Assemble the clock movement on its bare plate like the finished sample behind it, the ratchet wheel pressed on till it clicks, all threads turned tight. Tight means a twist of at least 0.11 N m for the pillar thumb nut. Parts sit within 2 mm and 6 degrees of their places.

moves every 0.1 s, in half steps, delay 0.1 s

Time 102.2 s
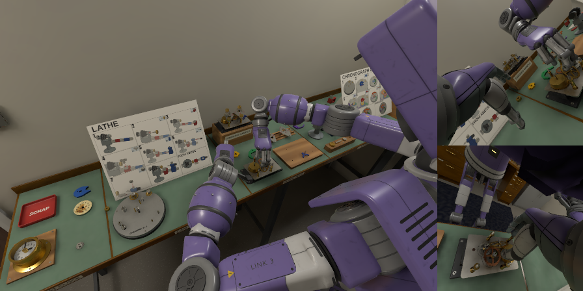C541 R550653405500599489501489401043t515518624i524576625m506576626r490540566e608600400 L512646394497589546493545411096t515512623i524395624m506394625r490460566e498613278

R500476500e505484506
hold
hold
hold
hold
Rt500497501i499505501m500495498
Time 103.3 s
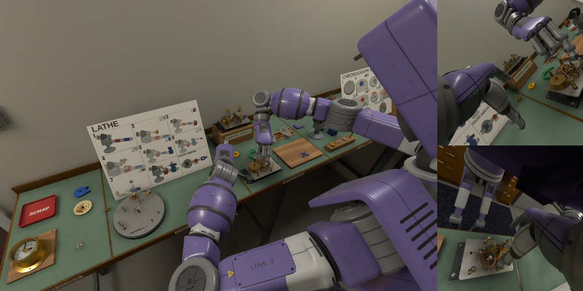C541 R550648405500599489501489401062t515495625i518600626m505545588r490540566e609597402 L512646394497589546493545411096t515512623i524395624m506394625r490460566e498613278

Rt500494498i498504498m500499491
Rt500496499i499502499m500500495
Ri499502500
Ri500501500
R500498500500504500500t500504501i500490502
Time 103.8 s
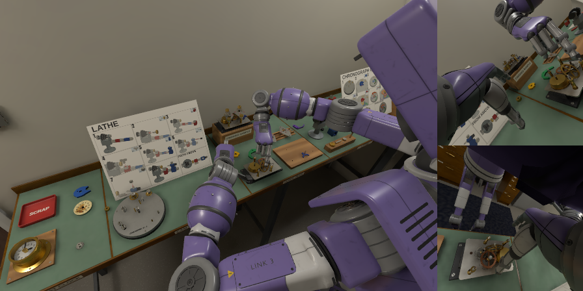C541 R550648405500599489501489401072t515488623i515606623m506544575r490540566e609597402 L512646394497589546493545411096t515512623i524395624m506394625r490460566e498613278

R500498502500524500500t500510501i500488502
R502498504500548500500t500511501i500488501
R504496504500560500500t500513500
R504496504500560500500t500512500i500498498e586502538
R502496502500560500500t500512500i500495499
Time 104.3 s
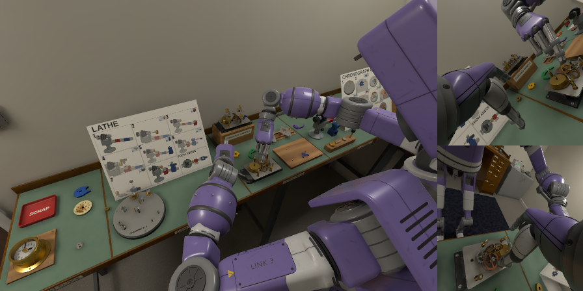C541 R550647405497599490467489406050t515502624i515590626m506544575r490540566e622599409 L512646395497589546493545411096t515512623i524395624m506394625r490460566e497613278

R500496502500560500500t500513500i500491499
R502496504500560500500t500511500i500489500
R502496504500560500500t500510500i500489500
R502496504500560500500t500509500i500488500e557478513
R500496504500560500500t500508500i500488500
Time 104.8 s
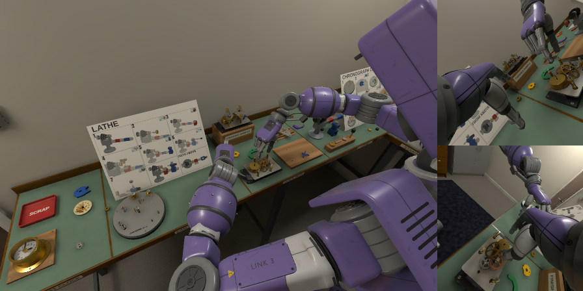C541 R550646406493600494422491438027t515519624i515577626m506544575r490540566e641598415 L512647394497589546493545411096t515512623i524395624m506394625r490460566e498613278

R500496504502560500500t500509500i500488500
R500496502500558498500t500510500i500490500
R500496502493558495500t500503500i500494500
R498498504485554491500t500504500i500496500e502466502
R496498504477552486500t500501499i500497499
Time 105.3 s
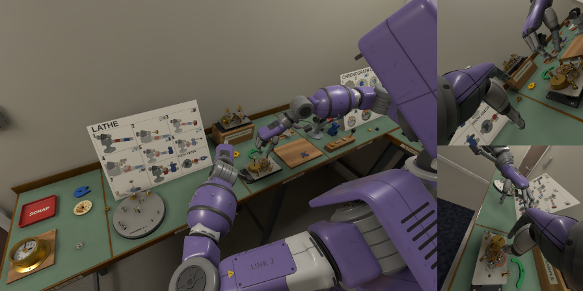C541 R551645407494600496401493488008t515530625i515562626m506544574r490540566e651589417 L512646394497589546493545411096t515512623i524395624m506394625r490460566e498613278

R497498506470550483500t500503499i500496499m500500498r500500498
R497498506468548481500t499500500i500499500m500499500r500500499
R499500506468548481500t500502500i500498500m500500499r500500499
R499500506468548481500m500500498r500500499e482486498
R499500506468548481500t500501500i500502500m500500501r500500501
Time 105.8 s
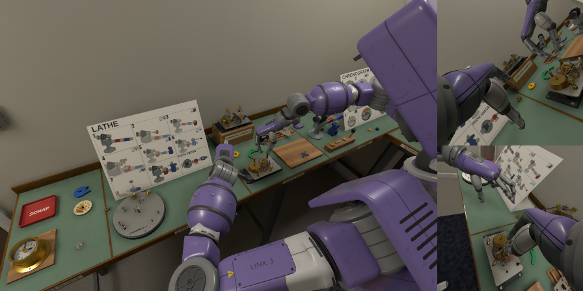C541 R550645408502595469406512532004t515532624i516559625m506543574r490540565e647584417 L512646394497589546493545411096t515512623i524395624m506394625r490460566e497613278

R499500506470548481500m500500501
R501502506470548481500 L500500500
R501502506470548481500
R500502504468546481500
R500502504468546483500e488496497
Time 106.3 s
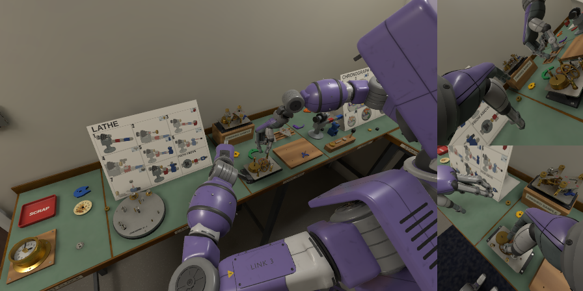C541 R550645408498582443433542562005t515533624i516561625m506544574r490540566e643583416 L512646394497589546493545411096t515512623i524395624m506394625r490460566e497613278

R502504504470546483500
R500512504479536486500
R500526502485522491500
R500532502493512495500
R500534500498504498500
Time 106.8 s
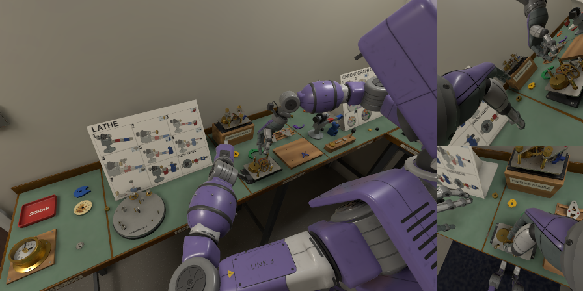C541 R550648409487569429461562568005t515533624i516561625m506544574r490540566e640584415 L512647394497589546493545411096t515512623i524395624m506394625r490460566e498613278

R500522500
hold
hold
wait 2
R500512502502498498500
R500524502
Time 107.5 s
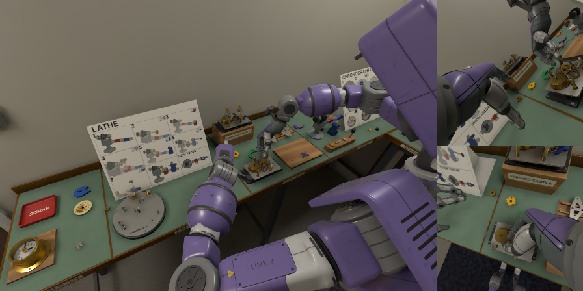C541 R550652409486569429461562568005t515533624i516561625m506544574r490540566e640587415 L512646394497589546493545411096t515512623i524395624m506394625r490460566e498613278

R500528500502498496500
R502522500
R506518495
R506514495502500500500
R504508496
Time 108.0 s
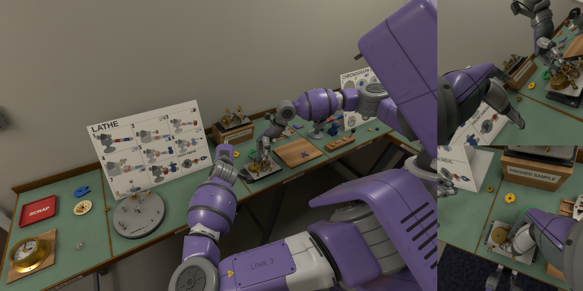C541 R550658409489570429462563568005t515533624i516561625m506544574r490540566e638589415 L512646394497589546493545411096t515512623i524395624m506394625r490460566e498613278

hold
hold
R500500500
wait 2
Rt500504500i500496500
R498498502
Rt500504500i500495500
Rt500504500i501495500
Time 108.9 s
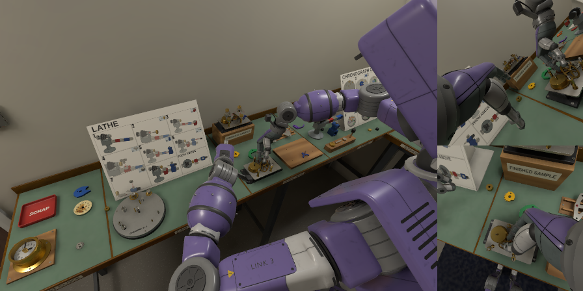C541 R551659408489571430462562568001t515535624i516558625m506544574r490540566e638590415 L512646394497589546493545411096t515512623i524395624m506394625r490460566e498613278

Rt500504500i501495500
Rt500504500i501495500
Rt500504500
Rt500503499i500496499r500500499
Rt500504498i500495498m500500497r500500497
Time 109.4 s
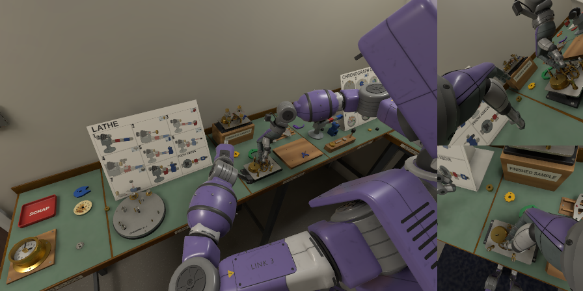C541 R551659408489571430462562568000t515539625i517553626m506544574r490540566e638590415 L512646394497589546493545411096t515512623i524395624m506394625r490460566e498613278

Rt500507498i501494498
Ri501493498m500500497r500500497
Rm500500497r500500497
Rt501505499i501495499r500500498
Rt500502499i500499499m500500501r500500501
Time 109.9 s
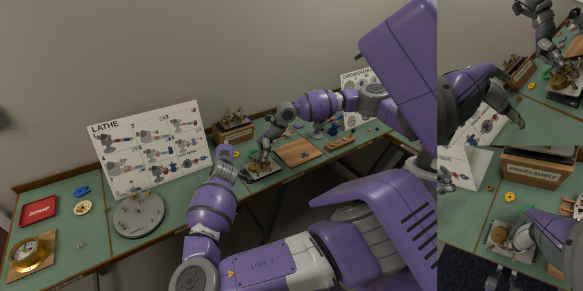C541 R551659408489571430462562568000t515539625i516552626m506544570r490540562e638590415 L512646394497589546493545411096t515512623i524395624m506394625r490460566e498613278

Rt500500499i500501500
Rt500499499i500502500
Rt500499499i499504500
Rt500499500i499505500
Rt500498500i499507500
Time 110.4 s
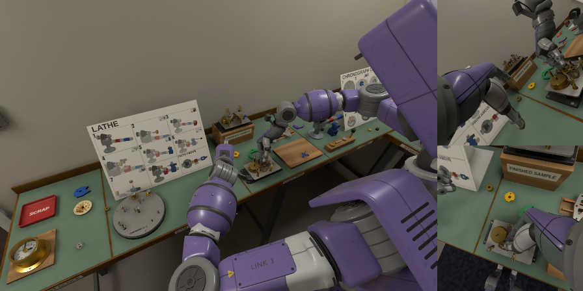C541 R551659408489571430462562568000t515536624i517551625m506544571r490540563e638590415 L512646394497589546493545411096t515512623i524395624m506394625r490460566e498613278

Ri499508499
Rt501500500i500506499
Ri500503500m500500501r500500502
Rm500500502
Rt500501500r500500502
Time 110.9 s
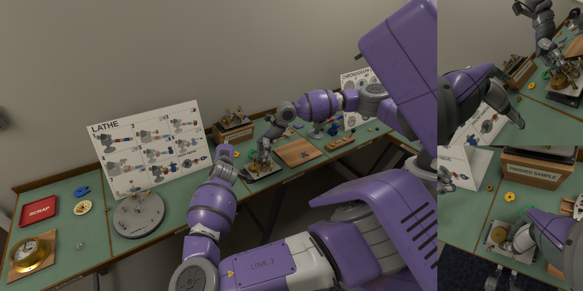C541 R551659408489571430462562568001t515535624i516558625m506544572r490540563e638590415 L512646394497589546493545411096t515512623i524395624m506394625r490460566e498613278

Rm500500502
R502502498r500500501
R502504498
R502504498
hold
hold
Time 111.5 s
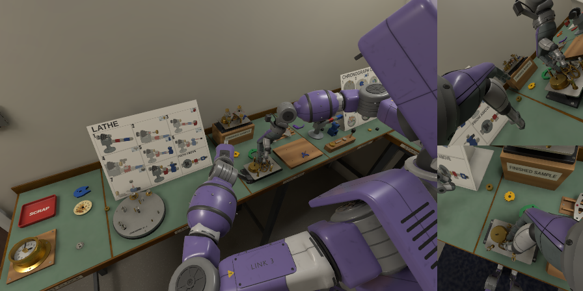C541 R551659408489571430462562568000t515536624i516558625m506544574r490540566e638590415 L512646394497589546493545411096t515512623i524395624m506394625r490460566e498613278

Rt500503500i500498500
Rt500505500i500495500
Rt500505500
Rt500505500i501495500
Rt500503499i500497499
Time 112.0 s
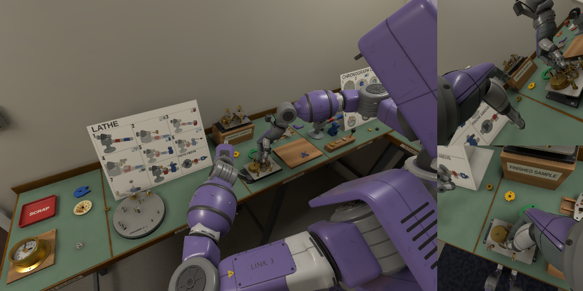C541 R551659408489571430462562568000t515540625i516555626m506544574r490540566e639590415 L512646394497589546493545411096t515512623i524395624m506394625r490460566e498613278

Rt501505498i501495498m500500498r500500498
Rt501506498i501495498m500500497r500500497
Ri501494499
Rt500505499m500500497r500500497
Rm500500497r500501498
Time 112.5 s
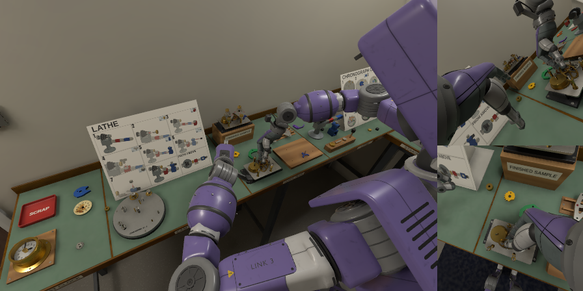C541 R551659408489571430462562568000t515541624i517554626m506544571r490540563e639590415 L512646394497589546493545411096t515512623i524395624m506394625r490460566e498613278

R502498496e500490502
R503496492
R505494491
R503492494
R503492492
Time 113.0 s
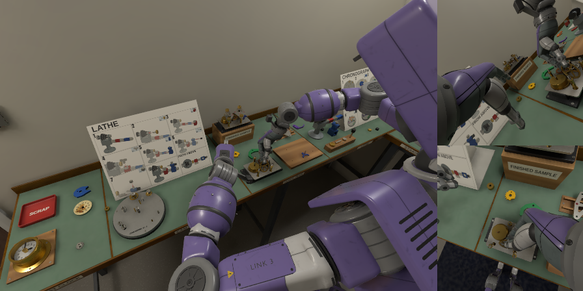C541 R552658406489571430462562569000t515540625i517553626m506544569r490541561e639588415 L512646394497589546493545411096t515512623i524395624m506394625r490460566e497613278

R503490492
R503488494
R502486496
R500482498
R500480500
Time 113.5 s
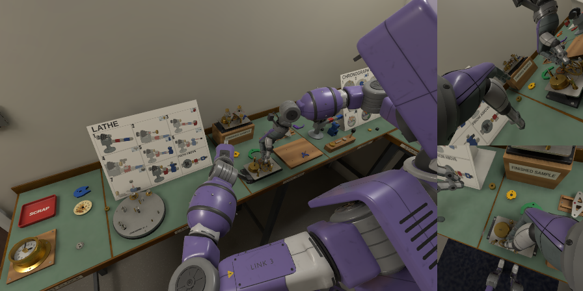C541 R552655405489571430462562569000t515540625i517553626m506544569r490541561e640586416 L512646394497589546493545411096t515512623i524395624m506394625r490460566e497613278

R500480500
R500480500
R500474502
R500470504t502506498i501496498r500500499
R498468504
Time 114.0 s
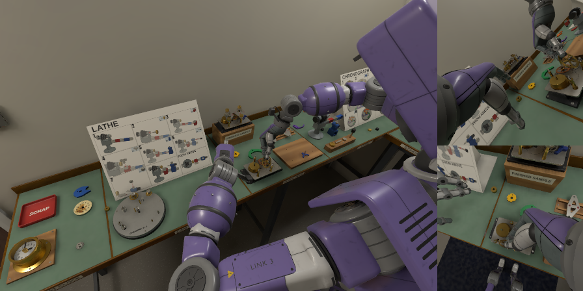C541 R552649405489571430462562569000t515540625i517553626m506544569r490541561e641584416 L512646394497589546493545411096t515512623i524395624m506394625r490460566e497613278

R498468504
R500480504
hold
hold
R500500500
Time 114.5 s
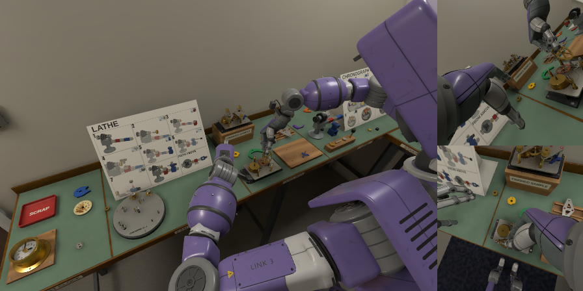C541 R552644406489571430462562569000t516542624i517554626m506544569r490541560e642581416 L512646394497589546493545411096t515512623i524395624m506394625r490460566e497613278

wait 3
R498498498508480497500e484490495
R496498496518462494500
R493496495522454494500
R496498496522454494500
R496496496522454496500
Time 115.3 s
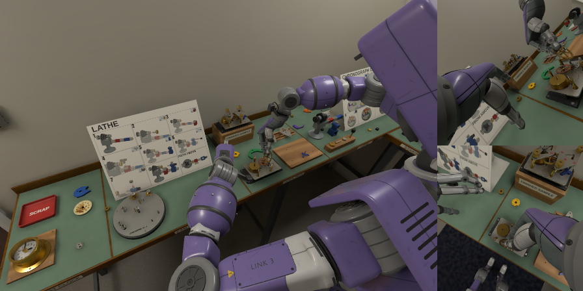C541 R552644405507577437448557564000t516542624i517554626m506544569r490541560e637579414 L512647394497589546493545411096t515512623i524395624m506394625r490460566e498613278

R495496494522454494500
R495496494522454494500e471482489
R495498494522454494500
R497500494520454494500
R499500492519456492500
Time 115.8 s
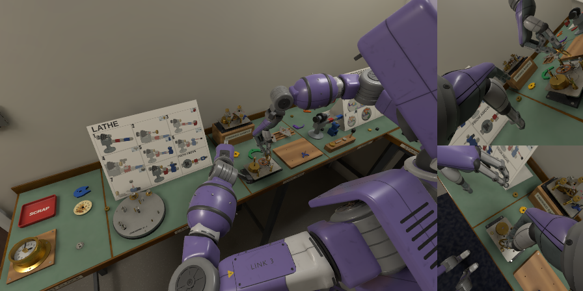C541 R552643405533587463426548547000t516542624i517554626m506544569r490541560e629576412 L512646394497589546493545411096t515512623i524395624m506394625r490460566e498613278

R499498494519454492500
R499500492519454492500
R497500492519452492500e479484488
R499500492519454492500
R499500492519454492500
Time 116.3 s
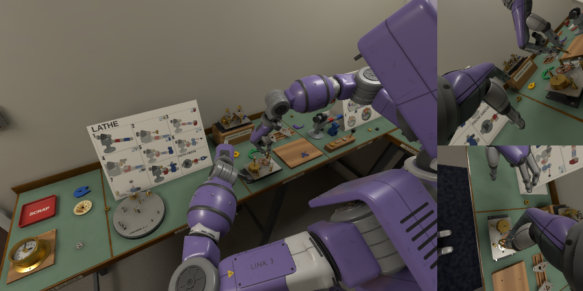C541 R552643405548588497415548521000t516542624i517554626m506544569r490541560e623573409 L512646394497589546493545411096t515512623i524395624m506394625r490460566e498613278

R501502492519454492500
R501502492519454492500
R501502492519454490500e487484489
R503502494519454490500
R503504494521454490500
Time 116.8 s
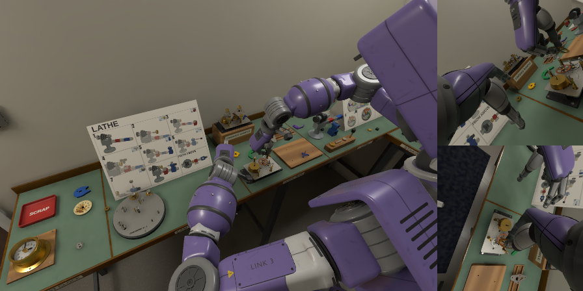C541 R553643404548581534416553493000t516542624i517554626m506544569r490541560e619570407 L512646394497589546493545411096t515512623i524395624m506394625r490460566e498613278

R503506492521454490500
R503504494521456490500
R503504494521456490500
R503504494521456490500e491484491
R505506493521456488500
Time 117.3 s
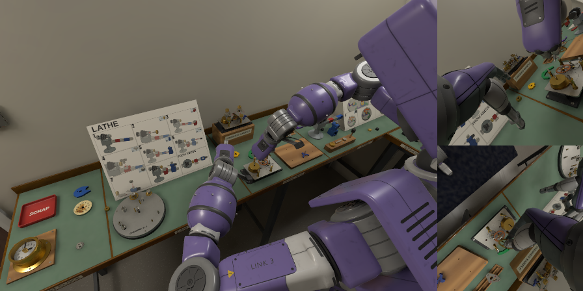C541 R553644404533567567429564471000t516542624i517554626m506544569r490541560e617567405 L512646394497589546493545411096t515512623i524395624m506394625r490460566e498613278

R506506495523456488500
R506506495523458488500
R506508495525456488500e496506502
R506508495525458488500e503518508 Le500498500
R508508497525460488500e505530512
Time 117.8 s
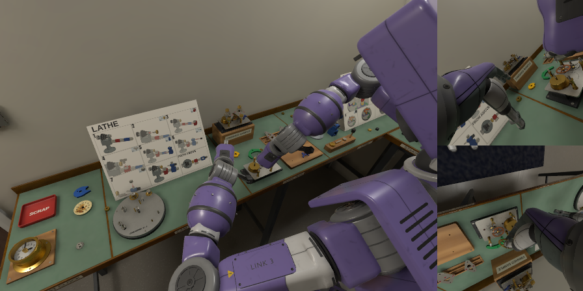C541 R553645403506547588452579461000t516542624i517554626m506544569r490541560e615565403 L512646394497589546493545411096t515512623i524395624m506394625r490460566e497613278

R508508499527460487500e507534513
R508510497529458487500e507540513
R506508497529460489500e509540513
R506508499531462489500e509540511
R508512499533464487500e509544511
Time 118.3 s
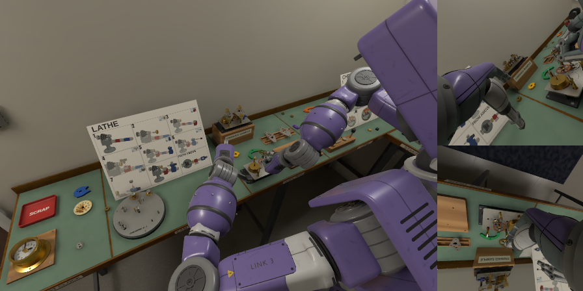C541 R554646403475525594475592469000t516542624i517554626m506544569r490541560e617574406 L512646394497589546493545411096t515512623i524395624m506394625r490460566e497613278

R506510501533464487500e511542509
R504514500529468489500e511540509
R504518500523476492500e511540507
R504526500514486495500e511546505
R502530500e512550503
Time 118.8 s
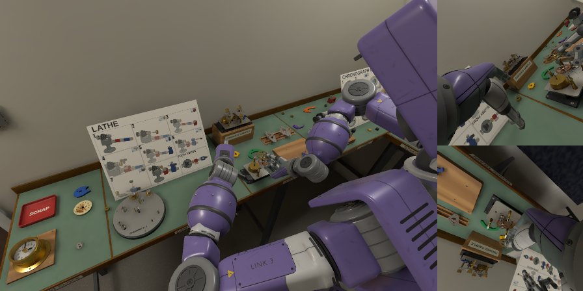C541 R554649402449504586491599490000t516542624i517554626m506544569r490541560e620586409 L512647394497589546493545411096t515512623i524395624m506394625r490460566e497613278

R500536500e512556501
R500532502e512552499
R500520500e508532499
R500506500e504512500
hold
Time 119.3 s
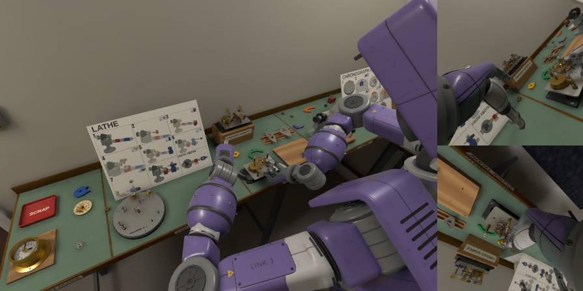C541 R554656402447503585493599492000t516542624i517554626m506544569r490541560e623598409 L512646394497589546493545411096t515512623i524395624m506394625r490460566e497613278

hold
hold
hold
hold
R500504498504500498500
R500508498508500497500e495520494
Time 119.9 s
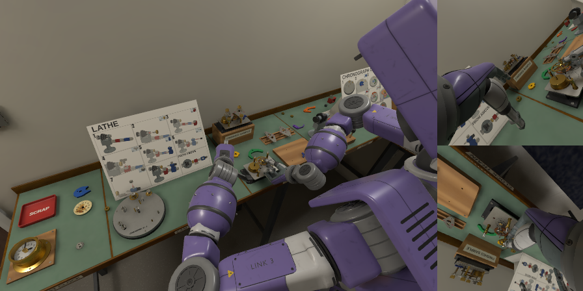C541 R554657402447502585493599493000t516542624i517554626m506544569r490541560e623598409 L512646394497589546493545411096t515512623i524395624m506394625r490460566e497613278

R498510498e504528496
R500510500e508526499
R500510500e508522499
R500510500e508520499
Re506512497
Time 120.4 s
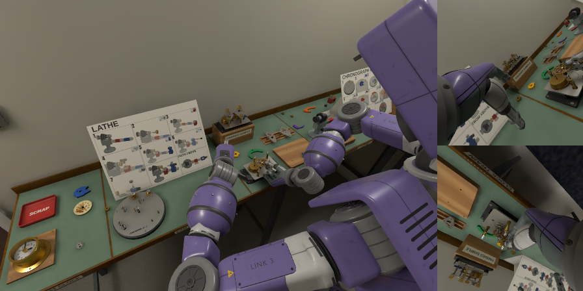C541 R554659402447500585494600496000t516542624i517554626m506544569r490541560e624604409 L512646394497589546493545411096t515512623i524395624m506394625r490460566e497613278

hold
hold
hold
hold
hold
R500500502498500500500
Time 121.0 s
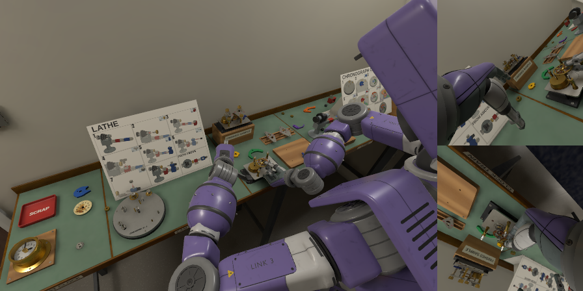C541 R554660402447500585494600496000t516542624i517554626m506544569r490541560e625606408 L512646394497589546493545411096t515512623i524395624m506394625r490460566e497613278

R500502502496500500500
R500504500
R500506500
R500508500498500500500
R500508500
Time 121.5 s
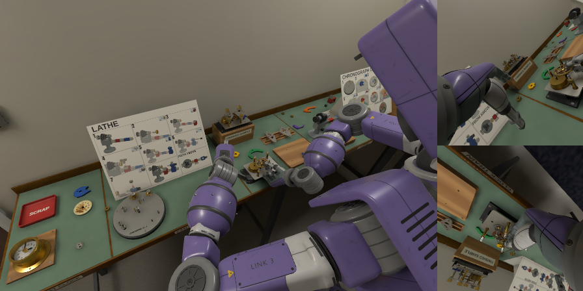C541 R554661402447502585493600494000t516542624i517553626m506544569r490541560e625606409 L512646394497589546493545411096t515512623i524395624m506394625r490460566e497613278

hold
hold
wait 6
R500498500498500498500t501502499i500497499
R500498502496500496500t500501500i500499500
R498498502489500495500t500499500i500501500
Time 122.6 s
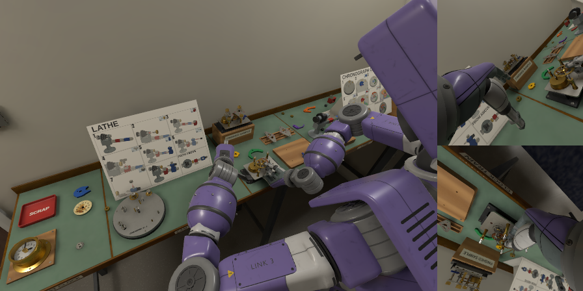C541 R554661402447503585494600492000t516542624i517554626m506544568r490541560e626606409 L512646394497589546493545411096t515512623i524395624m506394625r490460566e497613278

R498498502485500491500t500498500i500502500
R500498502483500490500t500498500i500502500
R500498502483500490500t500497500i500503500
R498500504485500489500t500493500i499506500m500500502r500500502
R498500504485500491500m500499503r500499504
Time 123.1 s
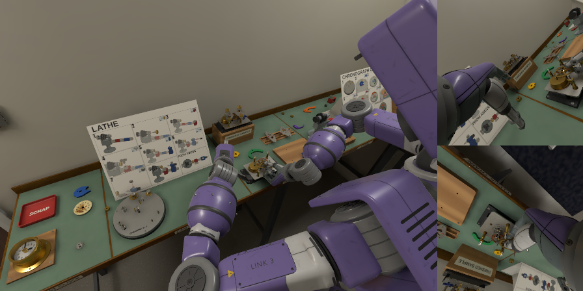C541 R554662403448518583502598480000t515539624i517557626m506544569r490541560e628603410 L512646394497589546493545411096t515512623i524395624m506394625r490460566e497613278

R498500502489500495500t500495500m500499503r500499504
Rm500500502r500499503
Rm500500502r500500502
hold
Rm500500502
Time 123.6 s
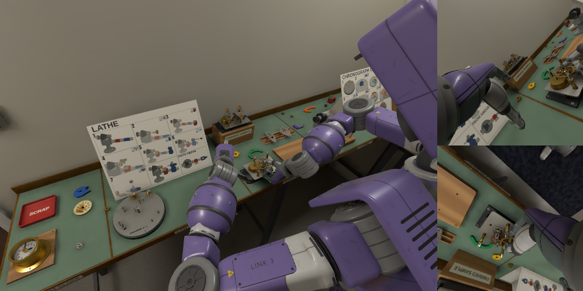C541 R554662403449527582506596472005t515533624i516562626m506543573r490540566e629602411 L512646394497589546493545411096t515512623i524395624m506394625r490460566e497613278

hold
R502500498
R507500487
R512500479
R514500473
R514496473
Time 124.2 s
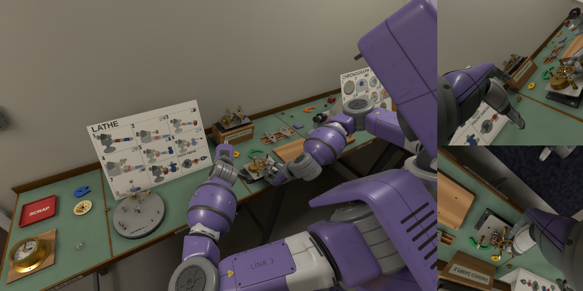C541 R556662400449527582506596472005t515533624i516562626m506543574r490540566e629602411 L512646394497589546493545411096t515512623i524395624m506394625r490460566e497613278

R512482477
R510466481
R511446487
R516434497496502500500
R534448517476506504500
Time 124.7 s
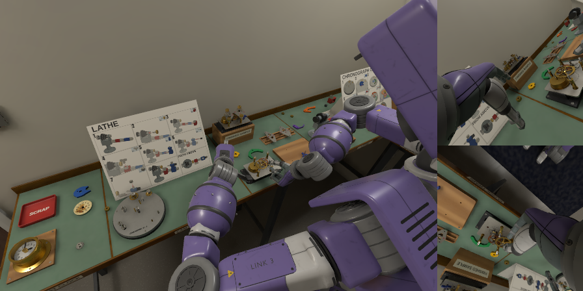C541 R559653395449527582506596472005t515533624i516562626m506543574r490540566e628599411 L512646394497589546493545411096t515512623i524395624m506394625r490460566e497613278

R554472537453510510500
R567490552441512513500
R574498558439514514500
R574500560439514514500
R574500562437514514500
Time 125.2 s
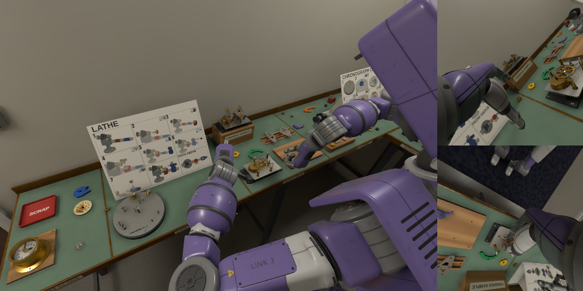C541 R575648406453558567493573432005t515533624i516562626m506543574r490540566e660595416 L512646395497589546493545411096t515512623i524395624m506394625r490460566e497612278

R572502562439512516500
R574504562439514516500
R574504562437514514500e569506468
R572506560439512514500e546510476
R565512554445512513500e525518484
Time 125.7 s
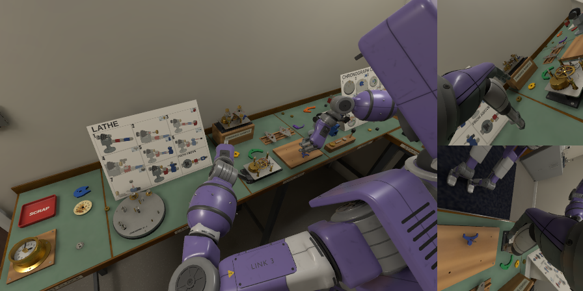C541 R595650422450580532475522406005t515533624i516562626m506543574r490540566e690596408 L512646394497589546493545411096t515512623i524395624m506394625r490460566e498612278

R556522543453510512500e509524491
R532532525473506509500
R509542507490502501500
R498526500
hold
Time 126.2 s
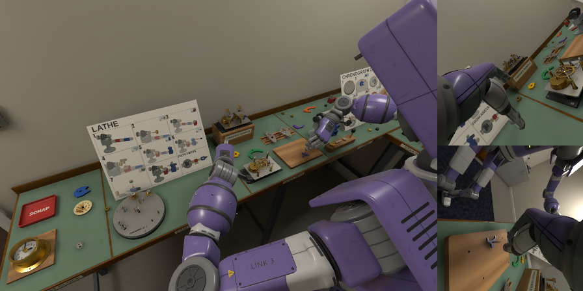C541 R605657429445583512469493405005t515533624i516562626m506543574r490540566e693601405 L512646394497589546493545411096t515512623i524395624m506394625r490460566e497613278

R500500500
hold
hold
R500516500
R502530500
R502532500
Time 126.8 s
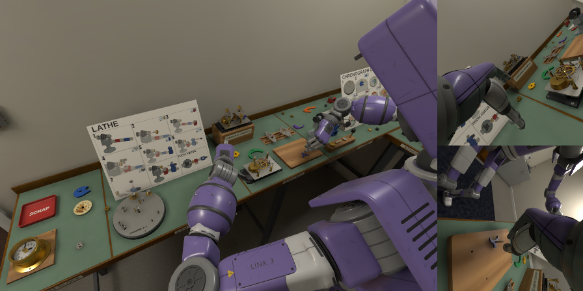C541 R605660429446583512469494405005t515533624i516562626m506543574r490540566e692602405 L512646394497589546493545411096t515512623i524395624m506394625r490460566e497612278

R502524500
R500514500
hold
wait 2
Rt499505500i500494500
hold
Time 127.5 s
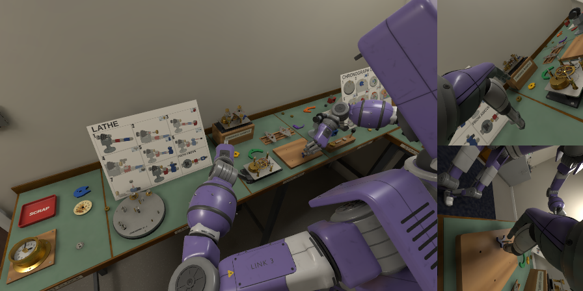C541 R605664429446583512469494405005t515533624i516562626m506543574r490540566e691604405 L512646394497589546493545411096t515512623i524395624m506394625r490460566e497612278

Rt500505500i501493500
Rt500505500i501493499
Rt501504500
Rt500501499i500497499
Rt500502499i500497499m500500499r500500499
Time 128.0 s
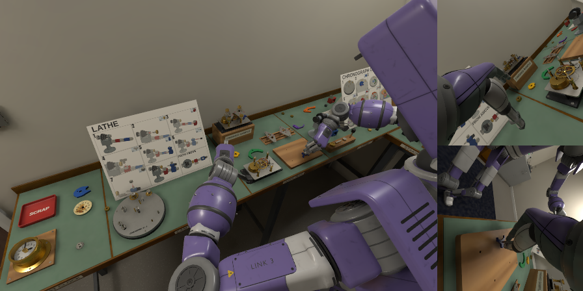C541 R605664429446583512469494405000t515538625i516554626m506543574r490540566e691604405 L512646394497589546493545411096t515512623i524395624m506394625r490460566e497612278

Rm500500498
Rr500500498
Rt501502499m500500498
hold
hold
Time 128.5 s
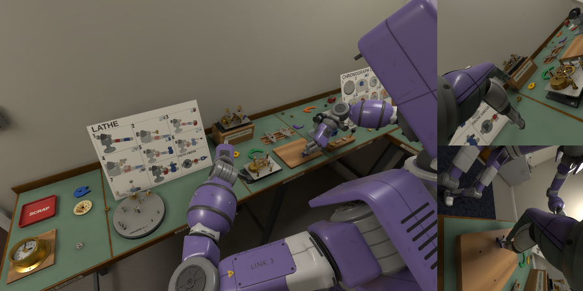C541 R605664429446583512469494405000t515537624i516554626m506543572r490540564e691604405 L512646394497589546493545411096t515512623i524395624m506394625r490460566e497612278

R500488500
R500476500
R500464500
R500456500
R500444500e508474501
